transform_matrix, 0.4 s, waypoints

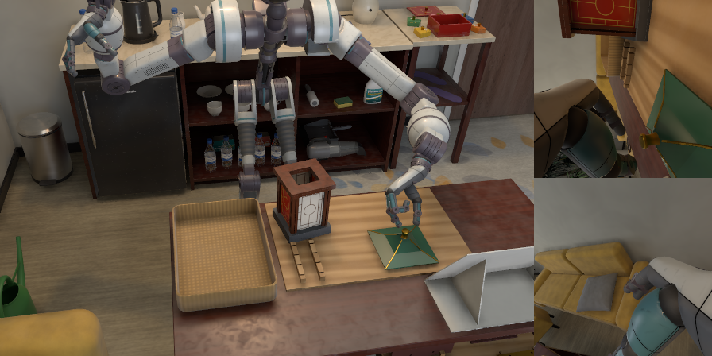R 394 -653 1257, 75 32 -58, 18 -94 -29, 119, tips 21 -14 152, 30 130 154, 6 130 155. L 928 277 905, 80 0 -60, -1 100 0, 20, tips 21 -30 154, 23 -86 155, 8 -54 93. Base. Camera 2075 -375 2015, -78 14 -61, 17 99 1
right matrix: 0.637 0.182 0.749 0.394 -0.112 -0.939 0.324 -0.653 0.763 -0.291 -0.578 1.257; gripper: 0.119; thumb: 0.021 -0.014 0.152; index: 0.030 0.130 0.154; middle: 0.006 0.130 0.155
left matrix: -0.604 -0.007 0.797 0.928 -0.006 1.000 0.005 0.277 -0.797 -0.001 -0.604 0.905; gripper: 0.020; thumb: 0.021 -0.030 0.154; index: 0.023 -0.086 0.155; middle: 0.008 -0.054 0.093
base: 0.000 0.000 0.000

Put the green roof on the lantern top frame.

right matrix: 0.636 0.184 0.750 0.394 -0.113 -0.939 0.325 -0.653 0.764 -0.291 -0.576 1.257
left matrix: -0.604 -0.012 0.797 0.927 -0.006 1.000 0.011 0.278 -0.797 0.001 -0.604 0.888; thumb: 0.022 -0.030 0.154; index: 0.023 -0.086 0.154
